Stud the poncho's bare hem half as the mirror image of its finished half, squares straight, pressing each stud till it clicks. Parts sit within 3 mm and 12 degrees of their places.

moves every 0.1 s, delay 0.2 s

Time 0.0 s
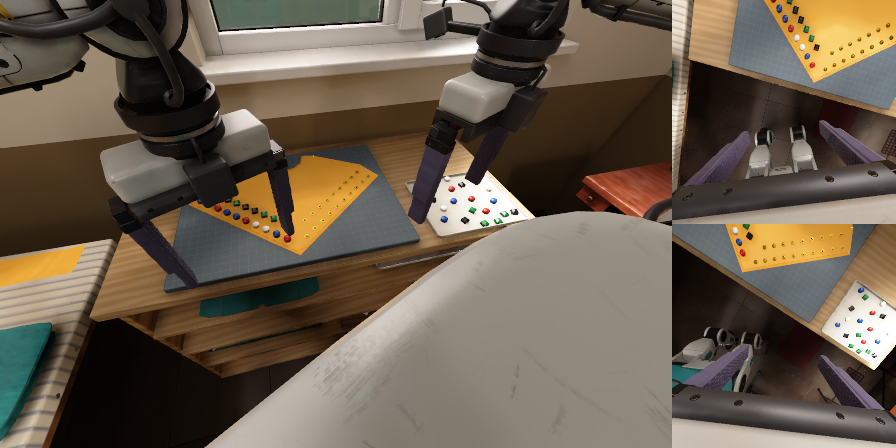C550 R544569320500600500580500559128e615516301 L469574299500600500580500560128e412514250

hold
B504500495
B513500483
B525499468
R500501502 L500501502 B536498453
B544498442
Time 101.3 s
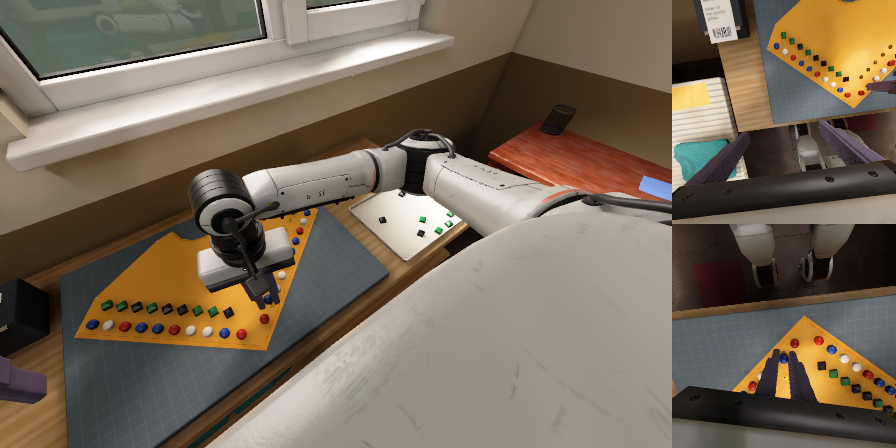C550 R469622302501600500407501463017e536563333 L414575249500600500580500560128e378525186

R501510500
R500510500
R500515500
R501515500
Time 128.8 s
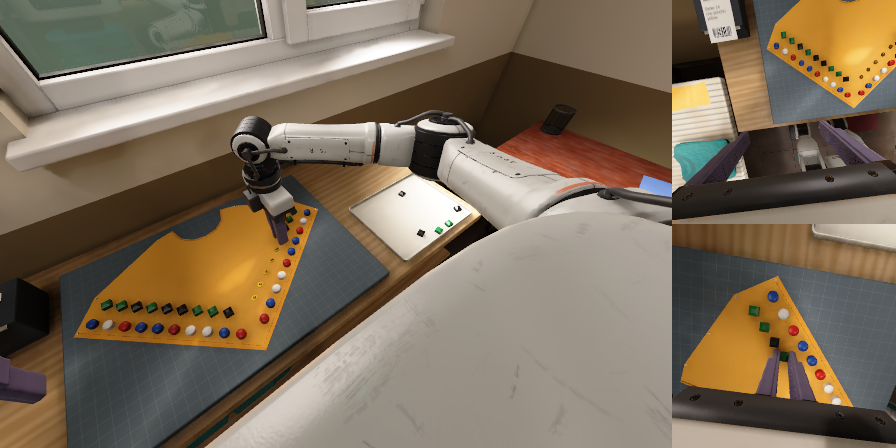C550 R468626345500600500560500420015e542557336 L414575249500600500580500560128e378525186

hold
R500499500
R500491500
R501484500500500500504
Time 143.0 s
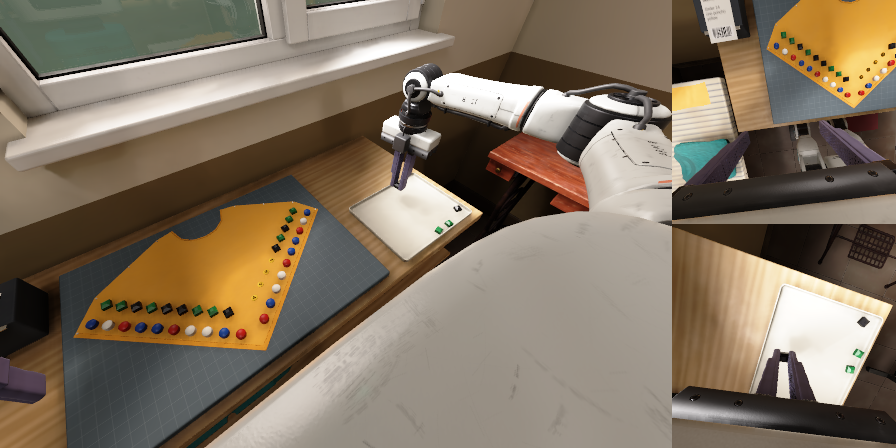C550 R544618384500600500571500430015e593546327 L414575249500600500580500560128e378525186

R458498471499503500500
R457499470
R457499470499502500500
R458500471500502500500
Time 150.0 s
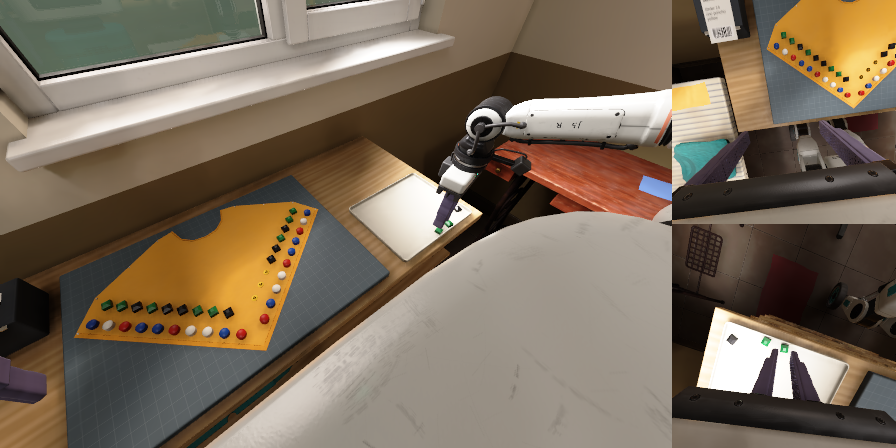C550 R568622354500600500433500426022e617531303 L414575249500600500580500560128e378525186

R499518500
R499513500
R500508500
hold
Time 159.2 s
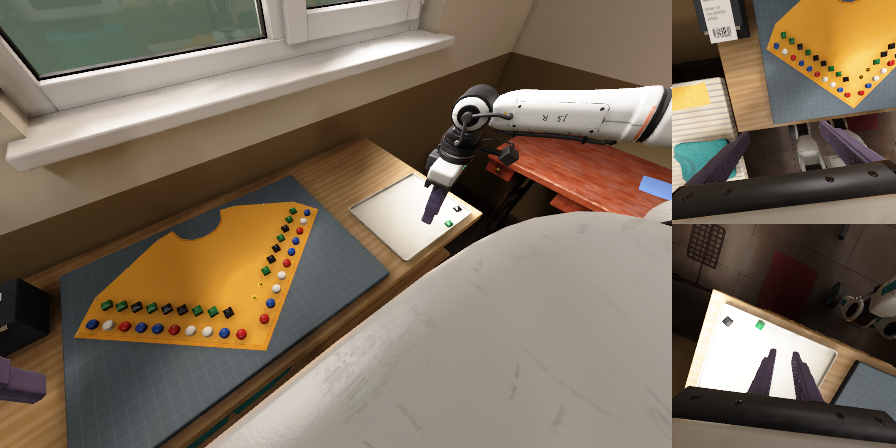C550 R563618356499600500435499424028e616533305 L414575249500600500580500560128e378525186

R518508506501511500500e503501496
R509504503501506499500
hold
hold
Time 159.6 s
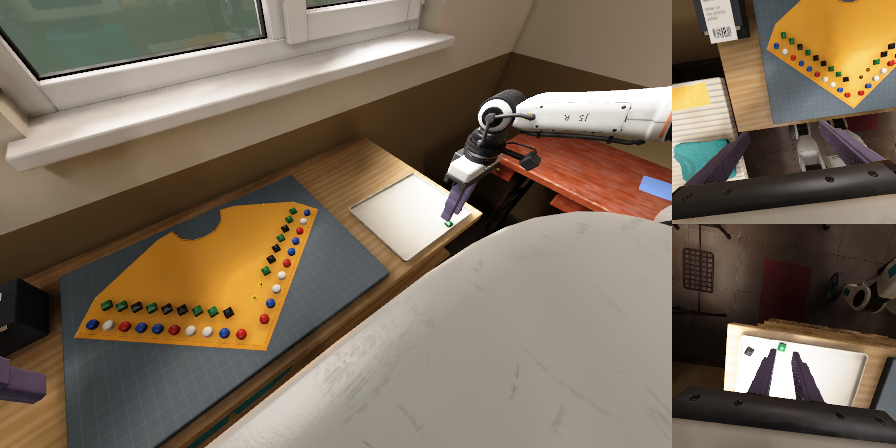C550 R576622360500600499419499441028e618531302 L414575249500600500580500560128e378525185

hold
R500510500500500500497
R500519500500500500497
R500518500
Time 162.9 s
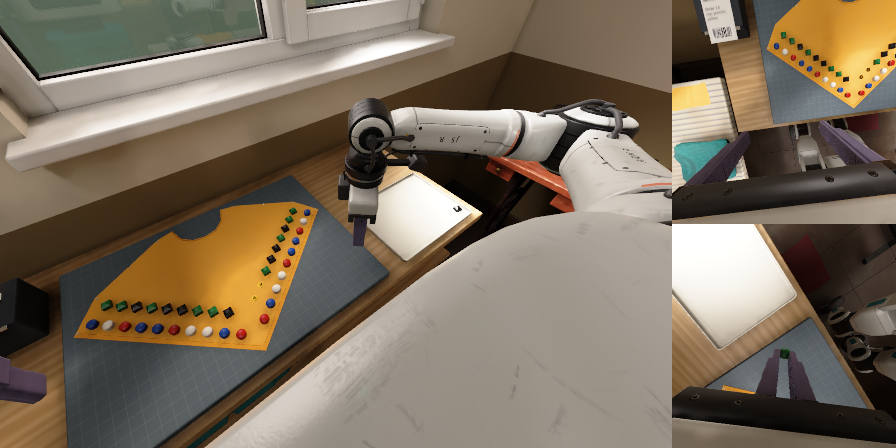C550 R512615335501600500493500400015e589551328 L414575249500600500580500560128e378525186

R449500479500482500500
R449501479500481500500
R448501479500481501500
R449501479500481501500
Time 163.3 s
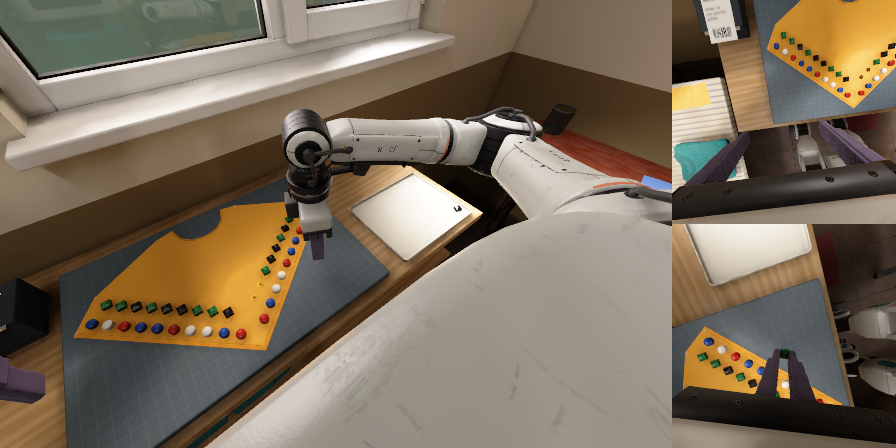C550 R489615326501600500521500402015e565556335 L414574249500600500580500560128e378525186

R454501481500482501500
R461502484500482501500
R471503489500485501500
R481503493500489500500
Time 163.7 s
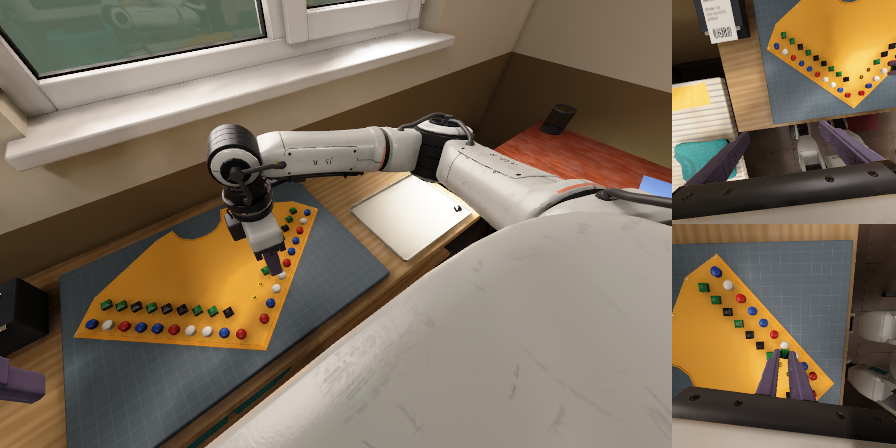C550 R468616317501600500548500412015e542558335 L414574249500600500580500560128e379525186

R491502497500494500500
R498500499
hold
hold
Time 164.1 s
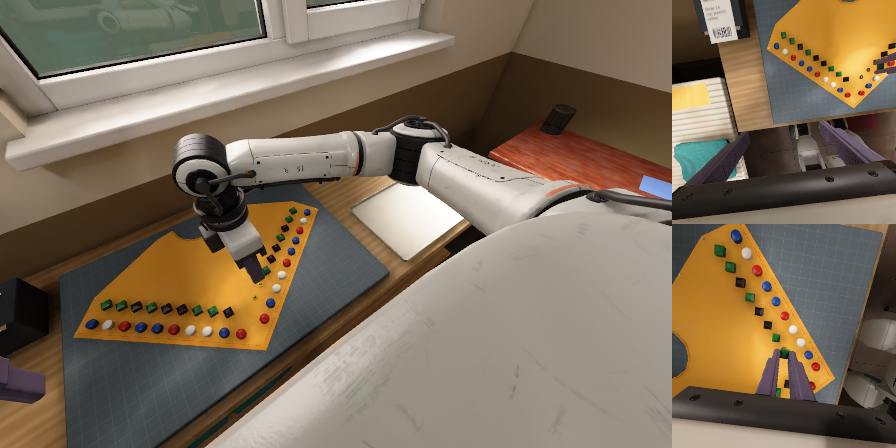C550 R461617315501600500560500420015e532558333 L414574249500600500580500560128e378525186

R498512498
R496522496
R497521497
R498514499
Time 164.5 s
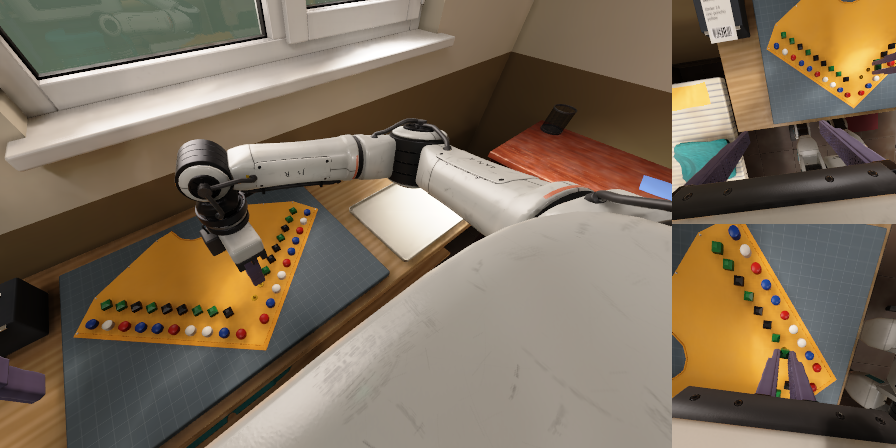C550 R460620314501600500560500420015e532559333 L414574249500600500580500560128e378525186

R500511499
R501510500
R500511500
R501515499
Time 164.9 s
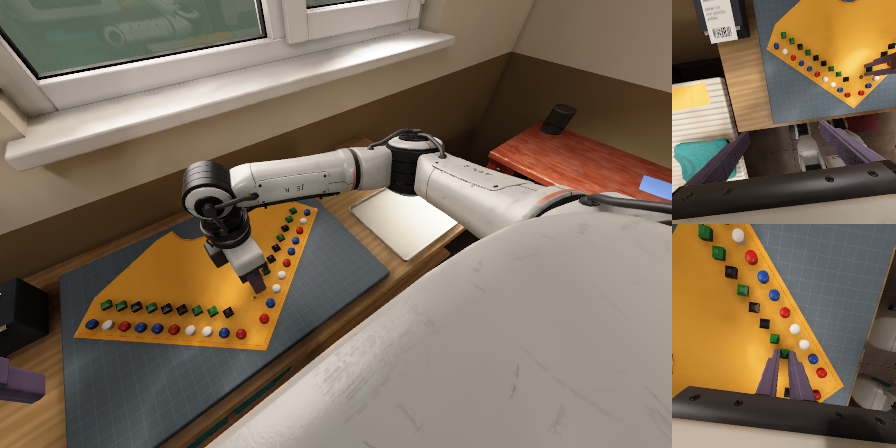C550 R460626314501600500560500420015e532562332 L414574249500600500580500560128e378525186

R501516499
hold
hold
R500510499
R500506499
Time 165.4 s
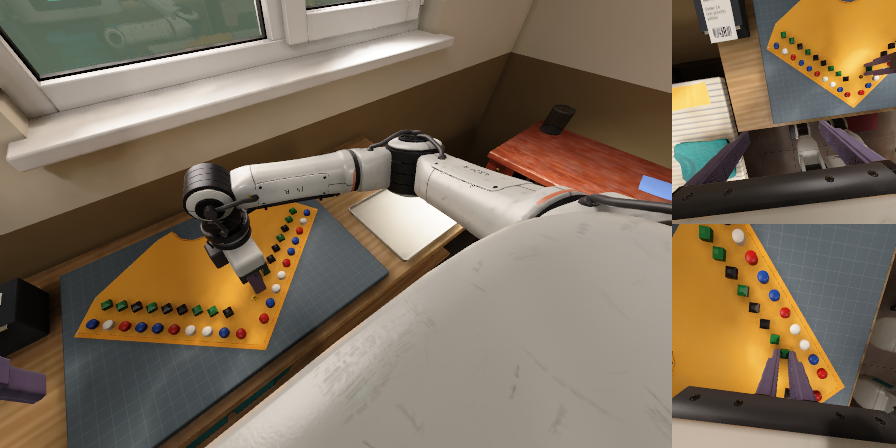C550 R459626314500600501559501420015e531562332 L414575249500600500580500560128e378525186

R500503499
R500501500499500501510
R499501500499500501507
hold
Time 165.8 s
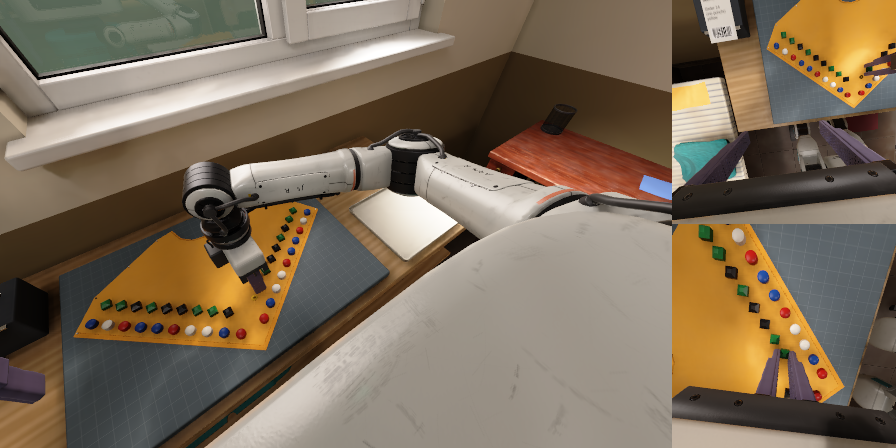C550 R460626314500600500559500420015e532562332 L414574249500600500580500560128e378525186

hold
R499500500500500500500
hold
hold
hold
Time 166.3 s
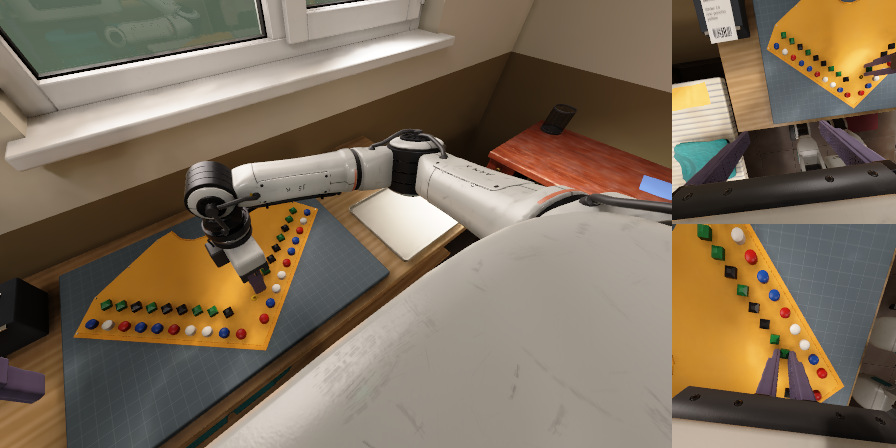C550 R460626314500600500559500420021e532562332 L414574249500600500580500560128e378525186

R501499500
R501492500
R501484500500500500506
R506483503500501500500
R514487507
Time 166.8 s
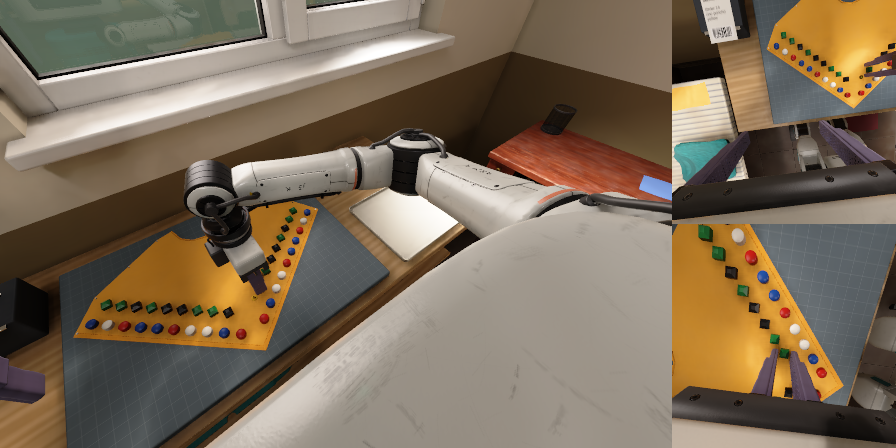C550 R460625314500600500559500420022e532562332 L414574249500600500580500560128e378525186

R526490512500502500500
R535491516500502500500
R542494520500502499500
R546498522500503499500
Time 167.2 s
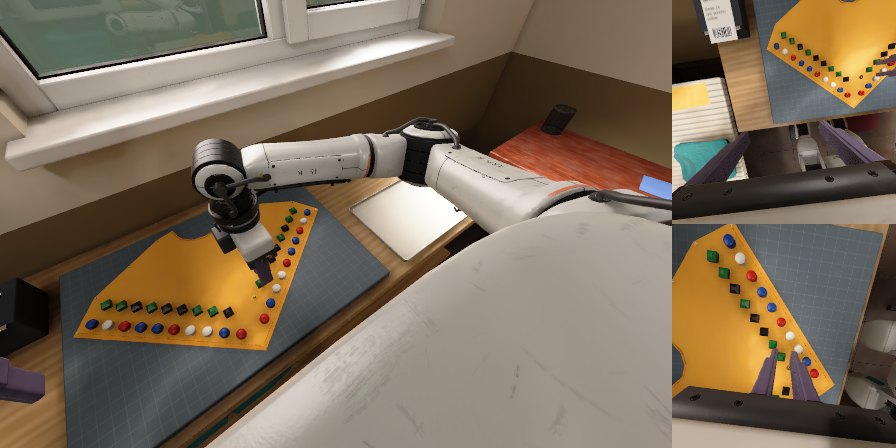C550 R466618317500600500558501419022e539559335 L414574249500600500580500560128e379525186

R547500522
R547500522499502500500
R547500522500502500500
R547500522500502499500
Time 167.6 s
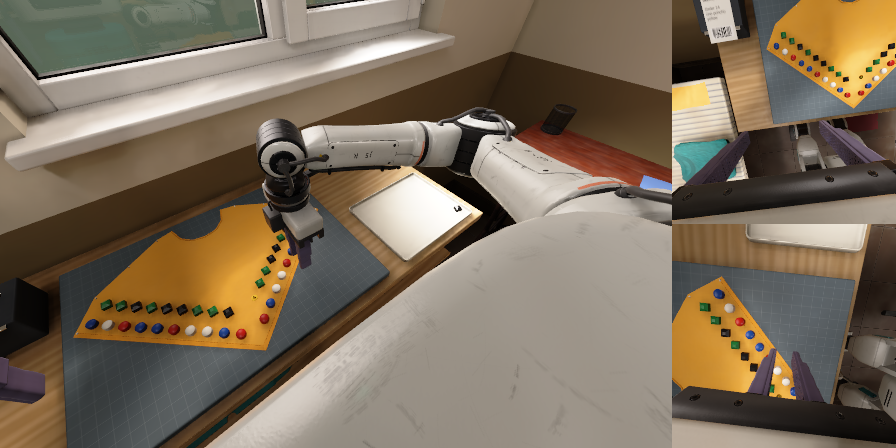C550 R486617326500600501555501417028e560556336 L414574249500600500580500560128e378525185

R546500522500503499500
R547500523500503499500
R547500522500502499500
R547500522500502500500
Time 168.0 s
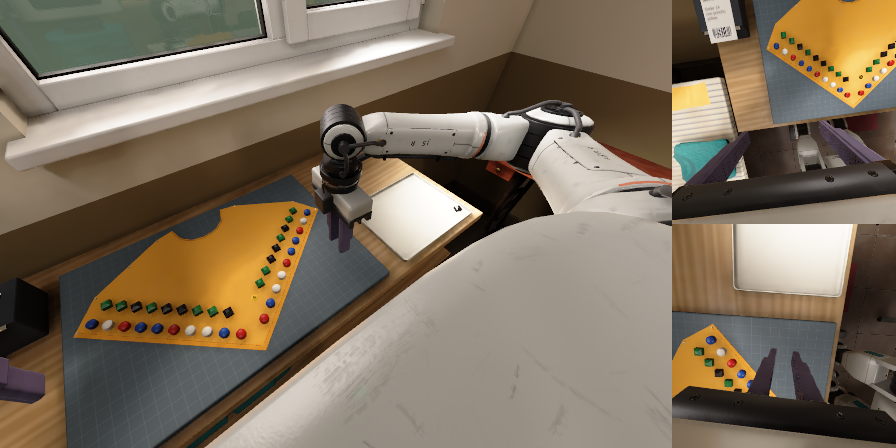C550 R506617335500600500552500415028e581552332 L414574249500600500580500560128e378525185

R547501523500502500500
R547500523500503499500
R547500522
R547500522500502500500
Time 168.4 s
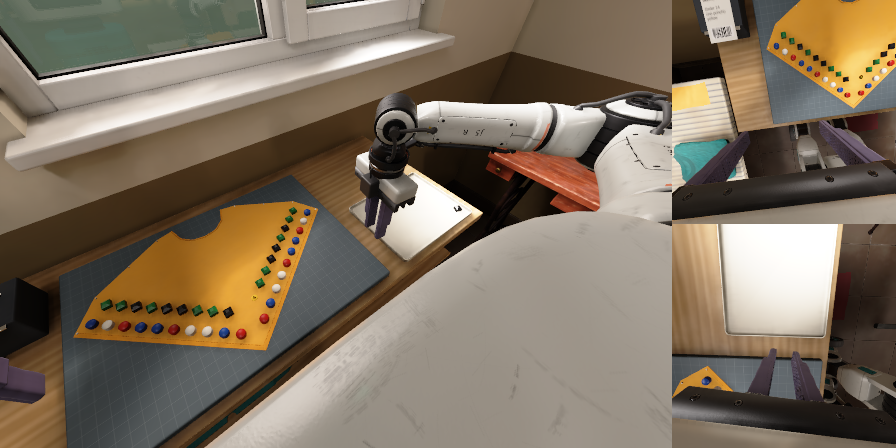C550 R527617345500600500549500413028e599545322 L414574249500600500580500560128e378525186

R547500523500503500500
R547501522
R547501522500502499500
R547502522500503499500
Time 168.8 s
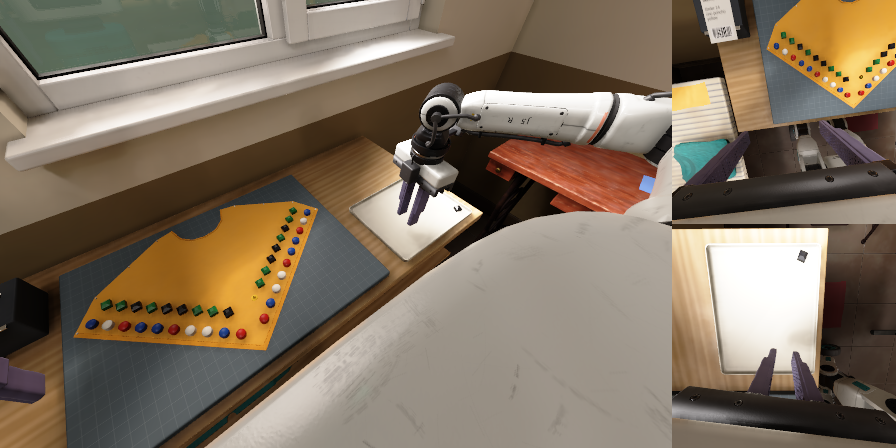C550 R551617356500600500545500411028e611537311 L414574249500600500580500560128e378525186

R547503523
R546504522501502500500
R542507520501503500500
R536509517
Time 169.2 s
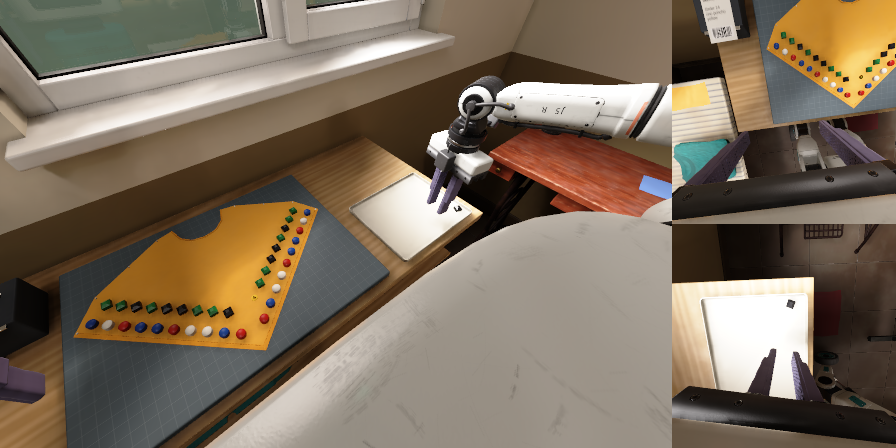C550 R569617364500600500543499410028e615534307 L414574249500600500580500560128e378525186

R527509512500502499500
R517508508
R508505504
hold
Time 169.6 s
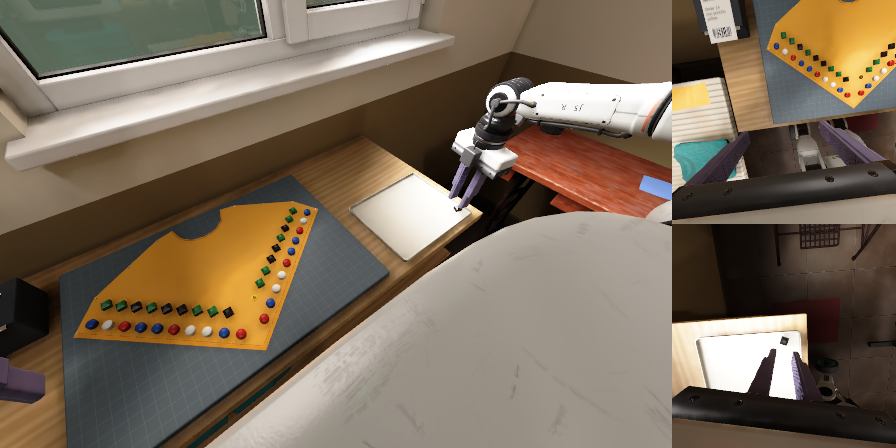C550 R585621371500600500540500408028e615533306 L414574249500600500580500560128e378525185

R500500500
hold
R500501500
R500509501500499500500
R500518501500498500500
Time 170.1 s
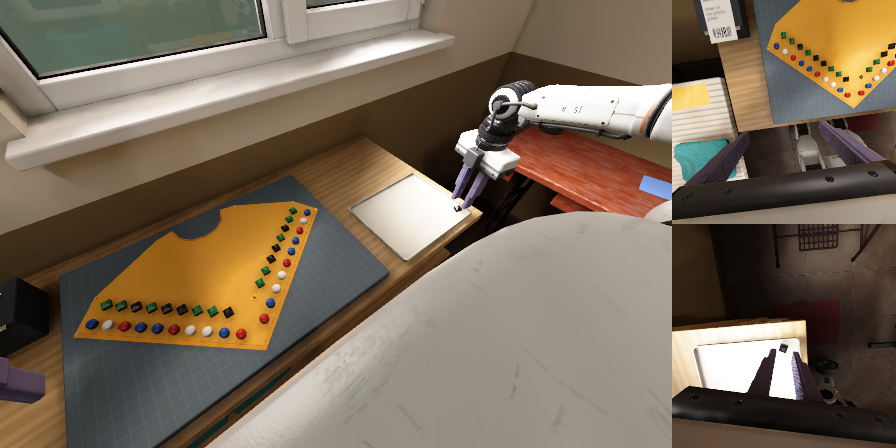C550 R587622372500600500539500408028e615533306 L414574249500600500580500560128e378525186

R499518501
R500513500
R500507500
R500504500
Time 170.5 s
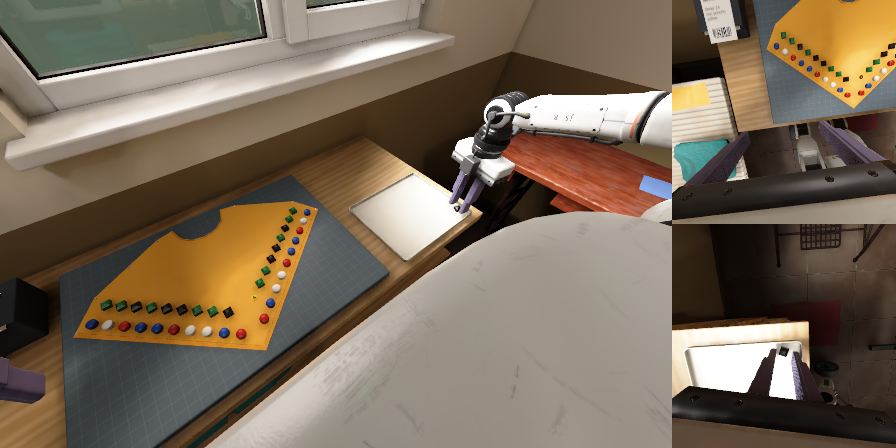C550 R587628372500600500541500409028e614535308 L414574249500600500580500560128e378525185

hold
hold
R500500500500500500472
hold
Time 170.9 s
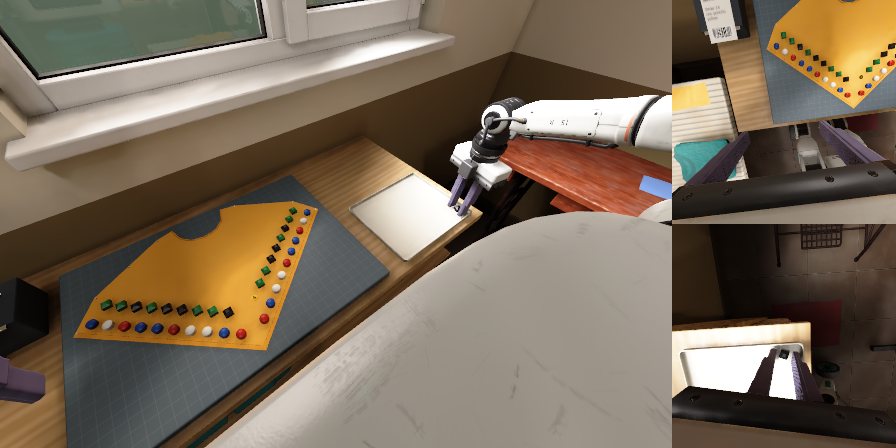C550 R587630373500600500541500409028e614535308 L414574249500600500580500560128e378525186

hold
hold
hold
hold
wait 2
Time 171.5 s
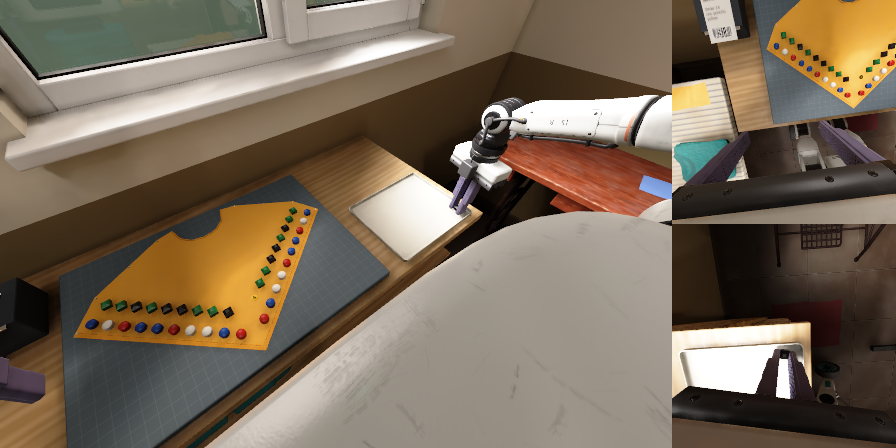C550 R587630373500600500541500409015e614535308 L414574249500600500580500560128e378525186

R500492500
R499483499
R493477496500499500500
R486476493
R475478487500498500500
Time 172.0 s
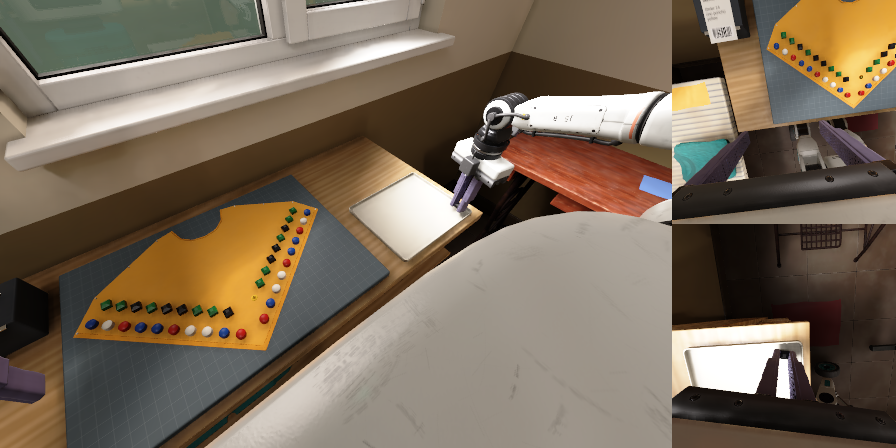C550 R587626372500600500541500409015e614534307 L414574249500600500580500560128e378525186

R465481482
R458487478499498500500
R454494476499498501500
R453498475500498501500
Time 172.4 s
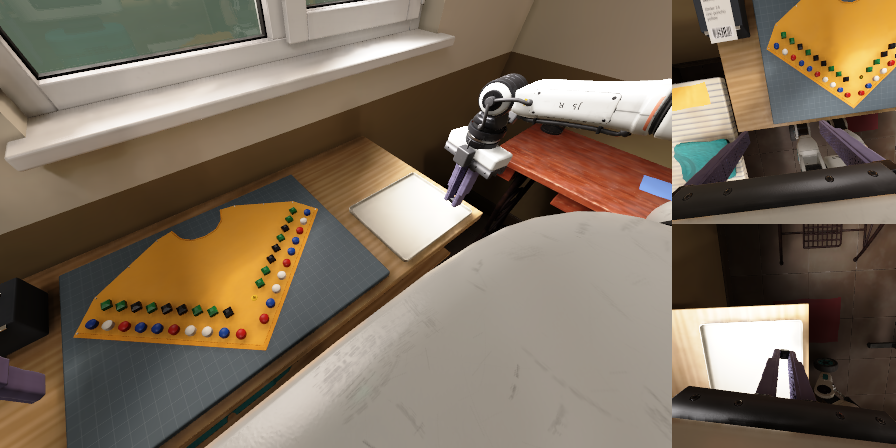C550 R576617367501600501543500410015e616532305 L414574249500600500580500560128e378525186

R452499474500498501500
R452500475499497500500
R452500475
R453500475500498500500e481513521
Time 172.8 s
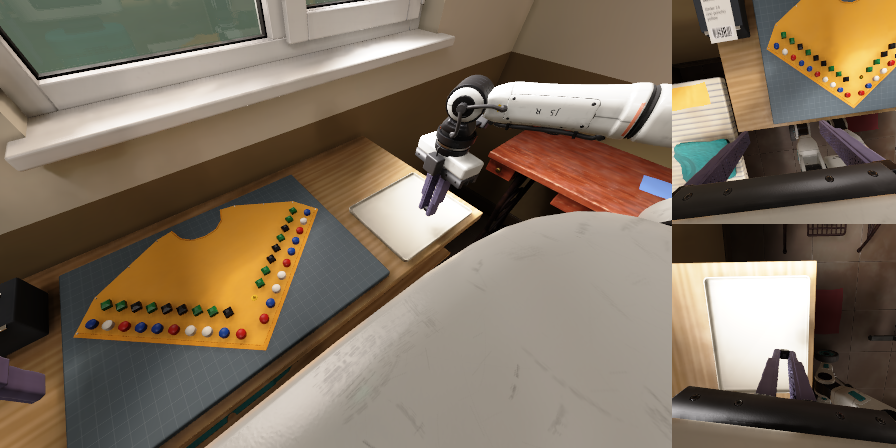C550 R556615356500600501546501411015e613535309 L414574249500600500580500560128e378525186

R453500475500498501500e476511522
R452500476500498501500
R453501475499498500500
R453500475499498500500
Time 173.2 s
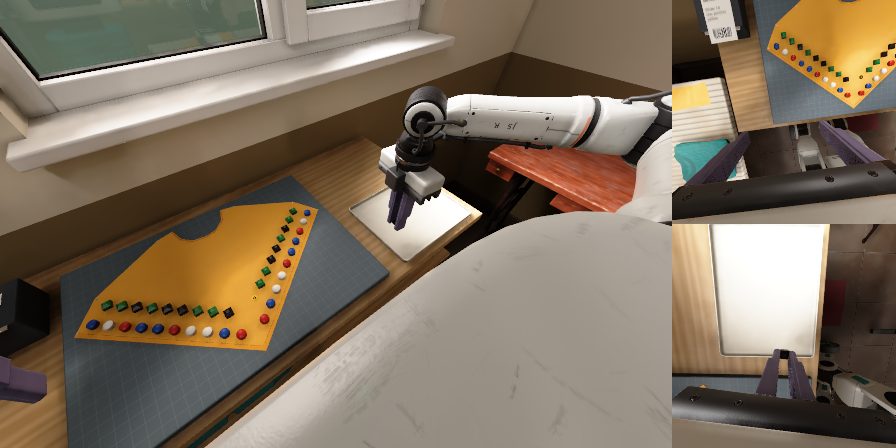C550 R535615346500600501549500413015e604542319 L414575249500600500580500560128e378525186

R453500475500497501500
R452500475
R453500475500498501500
R453500475500498500500
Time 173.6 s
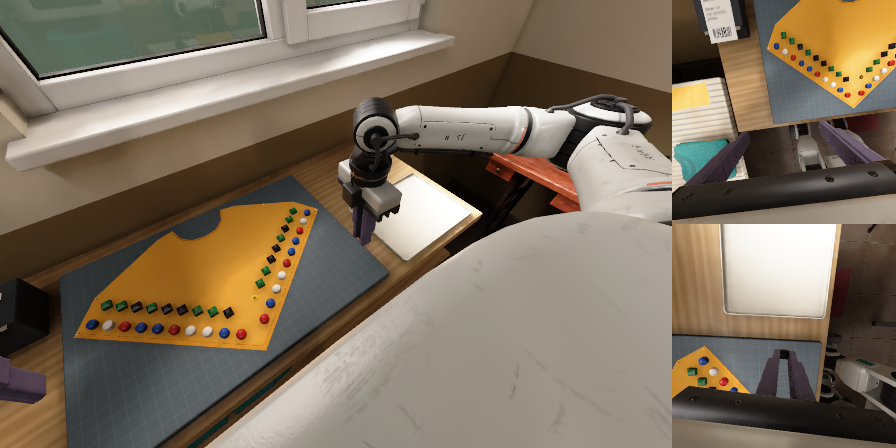C550 R514615335501600500552500414015e588550329 L414575249500600500580500560128e378525186

R453500475500498500500
R453500475500498501500
R453500475500497501500
R452500476
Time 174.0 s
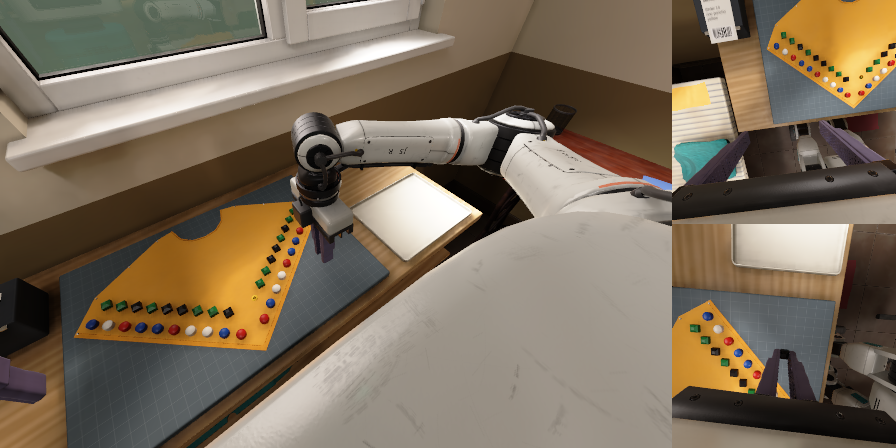C550 R493615324501600500554500416015e566556335 L414575249500600500580500560128e378525186

R453501476500498500500
R458502477500498500500
R464502481500498501500
R474503487500498501500
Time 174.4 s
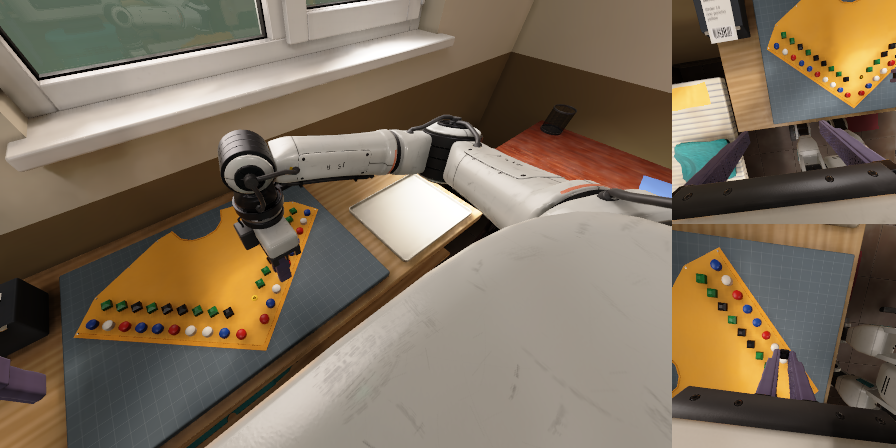C550 R472616314501600500557500418015e542559335 L414575249500600500580500560128e378525186

R483503491
R492502495500499501500
hold
R500500500
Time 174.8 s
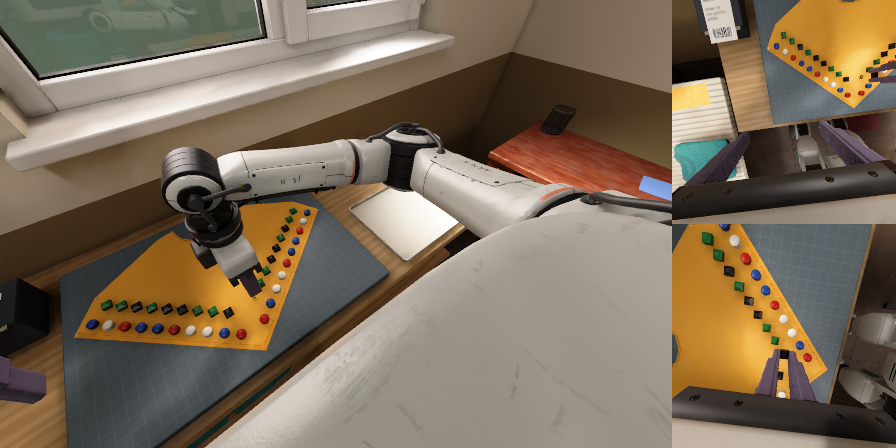C550 R459617307501600500559500419015e529560332 L414575249500600500580500560128e378525186

hold
R500502500
R498511498
R496521497
